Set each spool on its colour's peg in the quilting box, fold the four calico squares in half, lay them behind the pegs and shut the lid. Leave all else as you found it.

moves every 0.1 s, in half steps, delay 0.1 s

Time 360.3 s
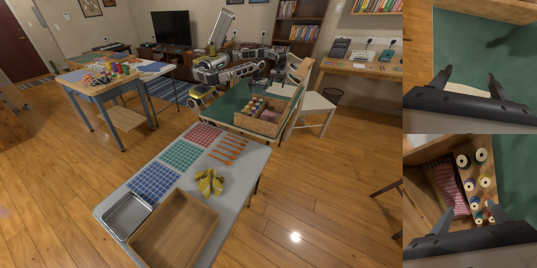C539 R586638516507600495421509561078e513595504 L641646572505600493421508560078e627600645

R483506548506500506500 L533538587506500504500e507514572
R483506550506500506500 L533538587506500504500e503510568
R483504548504500504500 L531538584506500504500
R483504544504500504500 L529538582506500504500
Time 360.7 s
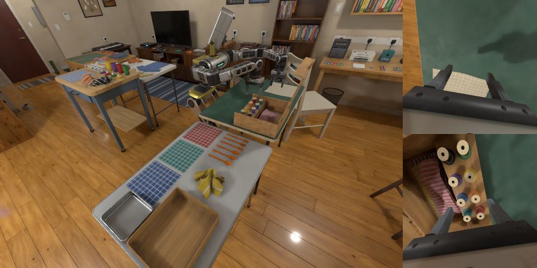C539 R582639526503600498421503561078e513595504 L648654590502600497420504560078e629603660

R485504538504500504500 L527536574506500502500
R487504534502500504500 L521538560
R489504534 L515538546
R492504532 L513540536
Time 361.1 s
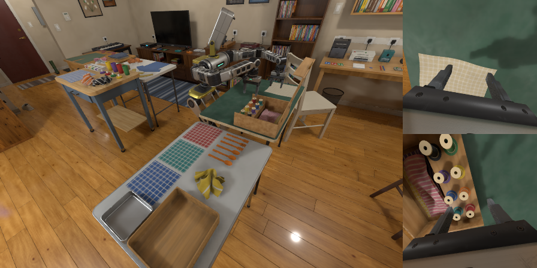C539 R579640534500600499421500561078e514595504 L653663605501600500420501560078e628607672

R492504530 L512542530
R494506524 L508540524
R496504518 L506532520
R496502510 L504520510
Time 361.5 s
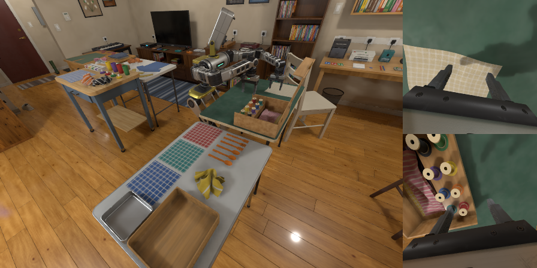C539 R578641540500600499421500561078e515595505 L655671611501600500420501561078e627610677

hold
R500500500
hold
L500500500
L500508500
